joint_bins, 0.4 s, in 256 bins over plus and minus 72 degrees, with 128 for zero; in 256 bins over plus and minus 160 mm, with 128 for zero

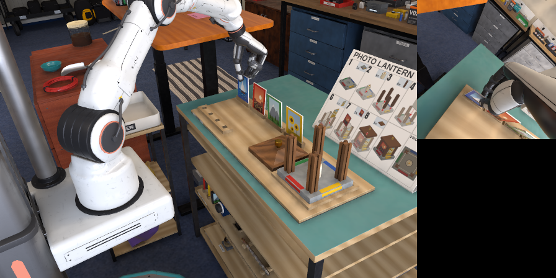R joints -29 46 64 -33 56 26, 745 346 129, -18 1 -98, 98 -4 -18, 0, tips 21 50 177, 28 69 171, 7 67 170, -14 61 79, -31 60 72. Torso joints 529. Base. Camera -48 -730 688, 41 74 -54, 85 -53 -7

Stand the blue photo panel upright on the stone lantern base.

128 121 122 124 144 123 0 128 128 128 128 128 128 128 128 128 128 128 128 128 128 128 128 128 128 128
